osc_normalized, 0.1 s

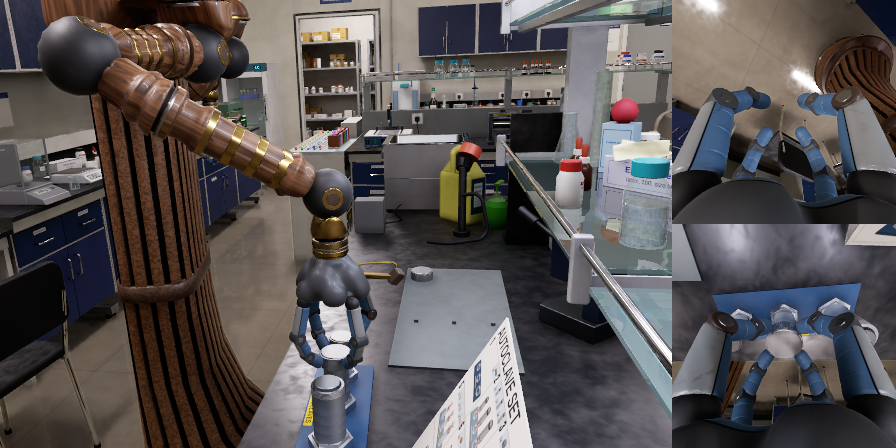R 334 -660 125, 0 0 -100, -86 -51 0, 55, tips 0 -37 178, 38 0 178, 1 37 178, -36 0 178. L -56 635 284, 0 0 -100, 90 -43 0, 60, tips 0 40 179, 39 0 178, 0 -39 178, -39 0 178. Base. Camera 307 -1538 606, 4 96 -27, 100 -6 -4

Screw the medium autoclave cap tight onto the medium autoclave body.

[0.004, 0.001, 0.002, 0.000, -0.001, 0.288, 0.33, 0.000, 0.000, 0.000, 0.000, 0.000, 0.000, 0.000, 0.000, 0.000, 0.000, 0.000, 0.000, 0.000, 0.000, 0.000, 0.000, 0.000, 0.000, 0.39, 0.000, 0.000, 0.000, 0.000, 0.000, 0.000, 0.000, 0.000, 0.000, 0.000, 0.000, 0.000, 0.000, 0.000, 0.000]
